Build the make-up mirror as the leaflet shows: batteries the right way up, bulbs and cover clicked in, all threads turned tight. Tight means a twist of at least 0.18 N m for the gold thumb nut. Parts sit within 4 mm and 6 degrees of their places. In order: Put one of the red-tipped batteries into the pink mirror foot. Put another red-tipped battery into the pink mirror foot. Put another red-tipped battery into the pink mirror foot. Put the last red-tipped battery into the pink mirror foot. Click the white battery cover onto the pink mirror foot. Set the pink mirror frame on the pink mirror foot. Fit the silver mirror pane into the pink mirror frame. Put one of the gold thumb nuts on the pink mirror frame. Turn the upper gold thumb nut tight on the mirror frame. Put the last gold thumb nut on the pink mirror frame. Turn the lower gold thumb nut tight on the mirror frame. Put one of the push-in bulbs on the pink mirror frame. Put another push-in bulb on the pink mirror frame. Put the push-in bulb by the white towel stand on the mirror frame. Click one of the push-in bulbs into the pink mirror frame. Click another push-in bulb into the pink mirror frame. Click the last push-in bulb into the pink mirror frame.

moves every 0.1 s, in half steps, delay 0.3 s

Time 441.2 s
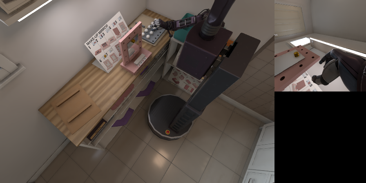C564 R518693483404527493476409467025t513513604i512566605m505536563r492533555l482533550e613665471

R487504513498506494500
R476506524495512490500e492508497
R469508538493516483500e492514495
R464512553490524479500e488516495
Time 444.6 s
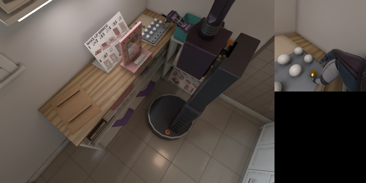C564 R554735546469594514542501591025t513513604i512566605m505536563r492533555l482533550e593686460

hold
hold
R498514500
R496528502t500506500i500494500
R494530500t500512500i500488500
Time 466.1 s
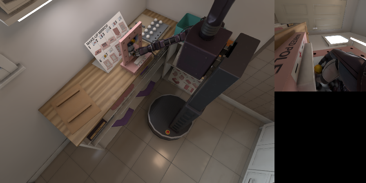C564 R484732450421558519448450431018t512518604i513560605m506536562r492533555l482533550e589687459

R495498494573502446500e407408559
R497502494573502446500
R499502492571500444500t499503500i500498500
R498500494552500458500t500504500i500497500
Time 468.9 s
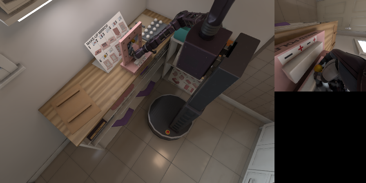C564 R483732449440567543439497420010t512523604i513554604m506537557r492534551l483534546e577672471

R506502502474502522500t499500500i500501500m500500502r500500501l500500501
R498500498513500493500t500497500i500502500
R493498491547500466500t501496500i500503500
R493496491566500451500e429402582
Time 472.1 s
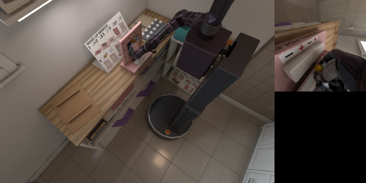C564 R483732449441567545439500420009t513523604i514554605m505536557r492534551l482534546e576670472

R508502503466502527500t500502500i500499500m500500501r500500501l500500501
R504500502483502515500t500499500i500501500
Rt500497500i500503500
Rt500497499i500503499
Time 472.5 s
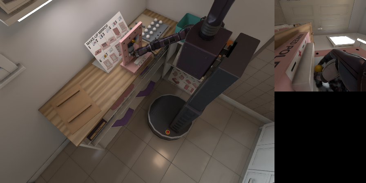C564 R484732449422560519447453429011t513522604i513555605m505537555r492534549l482534544e589687458

R500500498500500502500
R500500498
Rt501499500
R498498498511500491500t500499501i500500501m500500503r500500502l500500501
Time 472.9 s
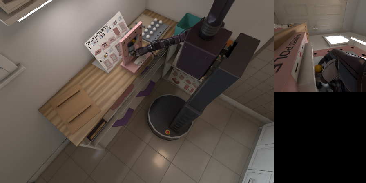C564 R484732450420558517448450431016t513519604i513559605m505537556r492534551l482534545e589689457

R495496494536500473500i500501501m500500504r500500503l500499502
R493492491558502459500i499501501m500500505l501499502
R495494492566502451500l501499502e415392583
R497500494571502446500r500500502e387394557
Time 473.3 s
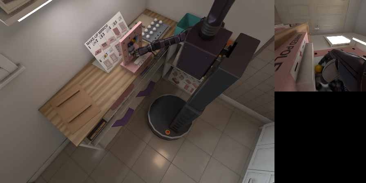C564 R483732449425562524445463426018t513518604i513559605m505536559r492534552l482533546e588685461

R497506494573500442500t499501500l500500501
R498504494569500445500t500503500i500498500m500500501l500500502
R498500496545500464500t501515496i502484496m500500499l500500501
R500498496515500485500t503531488i505469487m500500498r500500498l500501499
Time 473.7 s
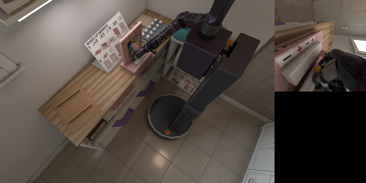C564 R483732449450564558441524423018t513518605i513560606m505536562r492534555l483532549e566664473

R502498498475500516500t505540479i508462477m500500497l500500498
R502496500444500542500t503531486i506469484m500500497r500500497l501500498
R504492500431500553500t502522492i504478491m500500497l501500498
R504492500431498555500t501513496i502486495m500500497r499500498
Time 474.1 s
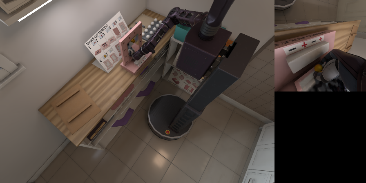C564 R483733450457562566444539427008t513524603i513554604m506536560r492534553l482533548e560661472

R506496502434498551500t501509498i502491498r499500498l500500498
R508498503440498547500t499502500i500499500m500500498
R510500505453500538500t499502500m500500499
R508502503472502524500t500501500i499500500m500500501r501500501l500500501
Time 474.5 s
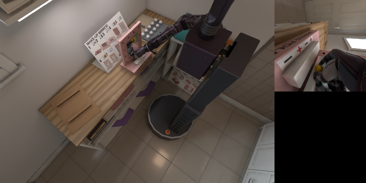C564 R483732449433566533441479422011t514522604i513554605m506536556r492534551l483533546e583678468

R502500498502502500500t501499499i500501499
R495498494536500473500t500497499i500502499r500500501
R493496491558500459500
R495496494566502451500t500499500i500501500e414396575
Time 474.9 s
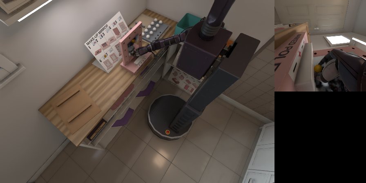C564 R484732450423560521446455429013t513521604i512557605m506536556r492534551l482533546e589687459

R497502494569502447500
R499506492571500444500
R498502494564500449500t499504501i500498501m500500506r500500504l500500504
R500498494543500463500
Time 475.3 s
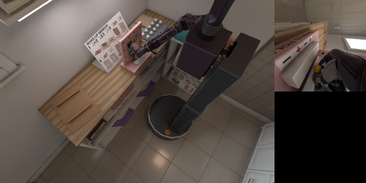C564 R483732449444566550440509421017t513518604i513558604m506536557r492534551l482533546e573669472

R500498496513500487500t499502500i500500501
R502498498472500520500t501513497i502488497m500500499r500500499l500500499
R502498502440500543500t501517495i502483495m500500497r500500497
R504498504427500554500t501511497i501491497l501500498
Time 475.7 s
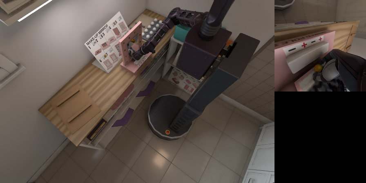C564 R483732449460559570447547430014t513521605i513558606m506536562r492534555l482533550e557661471

R504496502429500556500i501491498m500500497r500500498l501501498
R506498502433498553500t501511497r500500498
R508502505440498547500t501510498i501492498l500500499
R508502505457500535500t500505499i500498499m500500501r499500500
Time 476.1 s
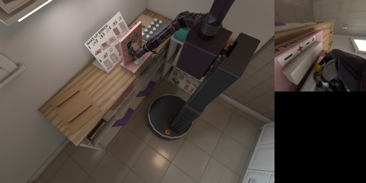C564 R483732449437567540439490421011t513522604i513555605m506536559r492534552l483533548e579674470

R506502502481502516500t500499500i500501500r500500501l500499501
R500500498515500491500t500497500i500503500
R495496492545500468500t500497500
R493494491564500453500e427398584
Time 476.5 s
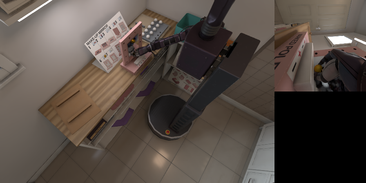C564 R484732450422559520447453429012t513522604i513557605m506536559r491534552l482533547e589688458

R495498492571502448500t500499500
R497504494573502444500
R497504494573500444500t499500500i499498500m499500503r500500503l500500502
R498502496556500454500t500512497i501489497
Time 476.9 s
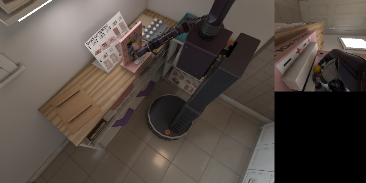C564 R483732449440566546440500420017t513518604i513559605m506536559r492534552l482533548e576671471

R500500496530500472500t502529490i504473489m500501500r500501500l500501500
R502498498492500503500t505539481i507464480m500500497r500500497l501500498
R504498500453500534500t503529488i504472487l501500498
R506496500434500551500t501520493i502480492m500500497r500500498l501500498
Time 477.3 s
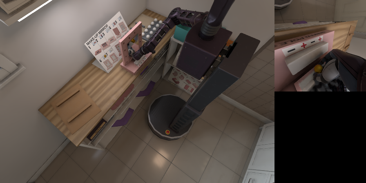C564 R483732450460558571447548430010t513523603i514555604m505536561r492534554l482533549e556660471

R506494500431500553500t501518494i502482493m500500497r500500498l500500498
R504494502433498553500t502516495i502483494r500500498l500500498
R506498502438498549500t501514496i501486495m500500497r500500498l500500498
R510500505446498542500t500509498i501493498m500500499
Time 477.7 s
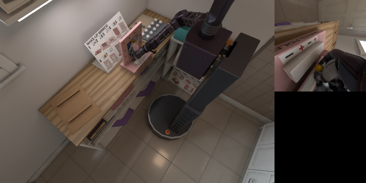C564 R483733449441567545439499421009t513523604i513554605m505537557r492534551l483533547e576671472

R508502505463500529500t499503499i500499499m500500501r500500501l500500501
R504500502489502511500t500499500i501502500
R498496494523500484500t500497500i500503500
R493494489551500464500t500497500i500502500
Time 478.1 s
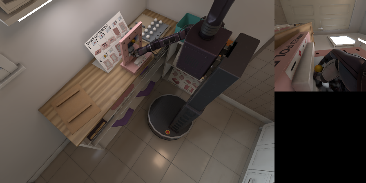C564 R484732450422559519447453430011t513522604i513556605m505536556r492534550l482533546e589687458

R493496491562502455500i500501500e425400582
R497500494566502449500e401402560
R498504494569500443500
R499504492571500444500t499503500i499499500m500500506r499500505l500500504
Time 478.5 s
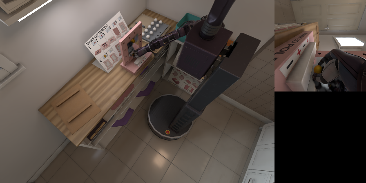C564 R483732449438566543439494421017t514518604i514558605m505537556r492534551l482533546e581675469

R498502494554500456500t500508499i500494499r499500504l500500503
R500498494528500476500t501522493i502480493m500500502r500501501l500500501
R500498498487500507500t504535484i506468484m500500498r500500498l501500498
R502496498451500536500t504537480i507465479
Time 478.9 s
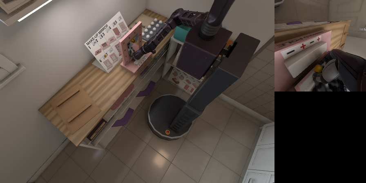C564 R483733450458560569446544429013t513521604i513556605m505536561r491533554l482533549e558661471

R504494500431500553500t504535482i507466481m500500497r500500498l501500498
R504494500429500556500t503530486i505471486r500500498l500500498
R506494500431498555500t501523492i503478492m500500497r500500498
R508498503436498549500t500515496i501486496r500500498l500500498
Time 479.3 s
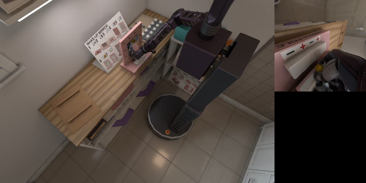C564 R483733450447567552440514421008t514525603i514554604m505536559r492534552l483533547e571667473

R508500503449498540500t500508498i500493498m500500499r500500499l500500499
R506500502470500526500t500501500i499499499m500500501r500500501l500500501
R504500500485502515500t501499499i500501499m500500502
Rt500496499i499502499
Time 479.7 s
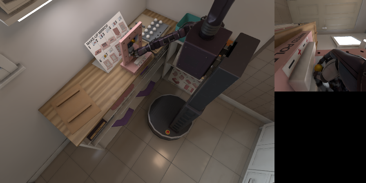C564 R483732450424562522445458427010t513523604i514555605m505536556r492533550l482533545e588686460

hold
Rt500498500
hold
R498498496515500489500
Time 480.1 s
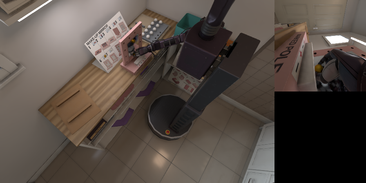C564 R484732450421558518448450431015t514520603i514558605m505536558r492533551l482533546e589689457

R495494492541498469500
R491492491558498457500e443404588
R493496493566500449500t500499500i500499500r500500501e407390581
R497502492571502446500t499499500e383396551
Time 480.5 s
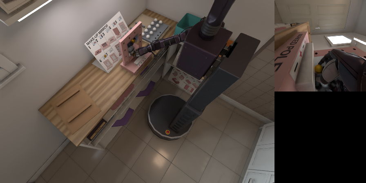C564 R483732449426562526444465425016t514519604i514558605m505536558r492533551l482533546e587684462

R499504492573502444500e370414515
R498500494564500451500t498504501i499499501m500500505r500500504l500500504
R500498494541500465500t499504501
R500498496507500491500
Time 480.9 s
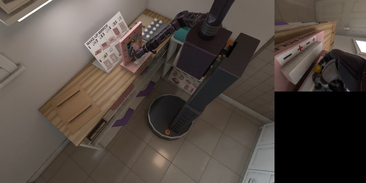C564 R483732449451564560441527423017t514518604i514557605m505536558r492533552l482533546e565664473

R502500500468500523500t501511498i502488497m500501500r500501500l501500500
R504498502440500545500t502522492i504477491m500500497r500500497l501500498
R504498504429500552500t501513496i502487496
R504498504429498552500t501509497i500490497m500500497l501500498
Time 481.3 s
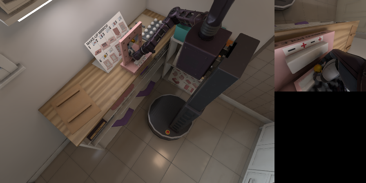C564 R483732449453563561442530424011t513522604i513555605m505537562r492534555l482533550e561661472

R506502502436498549500t501513497i500487496m500500497r500500498l500500498
R508504505440498545500t501513497i501488496m500500498
R508504505457500535500t501506499i501495499m500499500r500500499l500501500
R506504502478500520500t500499500i501501500m500500502r500500501l500500501
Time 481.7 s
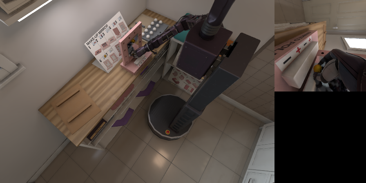C564 R483732449431565532441476423011t513521604i513554605m505536558r492533553l483533547e584678467

R500500498510500495500t501497500i501503500
R495498492540500471500t500497500
R493496491558500457500t500498500e435404583
R495498492564502451500
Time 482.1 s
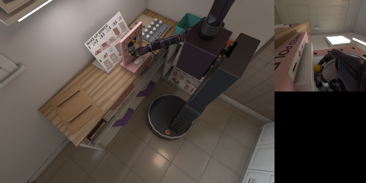C564 R484732450423560522446457427013t513521604i514557605m505536559r492533553l482533548e589686459

R497502494571502446500
R497504494573500446500
R498502494562500453500t500503500i499498500m500500503r500500503l500500502
R500498494539500469500t501517496i501485496m500500501r500501501l500500501
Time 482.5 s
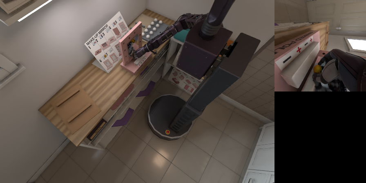C564 R483732449445566552440513421016t513518604i514558605m505536559r492533553l482533548e570666473

R500498496502500494500t503532488i504471487m500500499r500501499l500501499
R502498500464500525500t504535483i506465481m500500497l501500498
R504496500436500547500t502527488i504473487r500500498l501500498
R504496502427500554500t502519493i504482493m500500497r499500498l501500498
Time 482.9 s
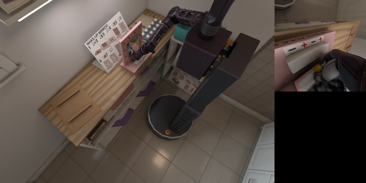C564 R483732450459559569447546429009t513524604i513555605m505536560r492534554l482533549e556659471

R504496502429498554500t501511497i502489497r499500498
R506500502436496549500t500506498i499494498m500500497r500500498l500500498
R508504503444498544500t499508498i499494498
R508504503459500531500t500504499i501497499m500500501r500501500l501500500
